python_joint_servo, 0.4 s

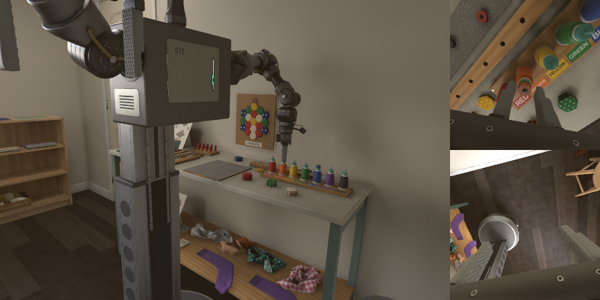R joints -18 134 22 108 -72 38 131, 426 -467 1249, 0 0 -100, 0 -100 0, 110. L joints 52 109 -99 120 -45 -10 126, 152 596 905, 0 0 -100, 50 -86 0, 31. Torso joints 820. Base. Camera 721 -604 1226, -60 77 -22, 79 62 2
right.servo_j([-0.319, 2.344, 0.387, 1.891, -1.259, 0.667, 2.280])
right.gripper.move(0.110)
left.servo_j([0.912, 1.900, -1.732, 2.103, -0.778, -0.182, 2.206])
left.gripper.move(0.031)
torso.move(0.820)
base.move(0.000, 0.000, 0.000)

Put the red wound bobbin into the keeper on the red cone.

right.servo_j([-0.322, 2.347, 0.390, 1.891, -1.258, 0.668, 2.284])
left.servo_j([0.913, 1.920, -1.653, 1.970, -0.840, -0.051, 2.267])
left.gripper.move(0.034)
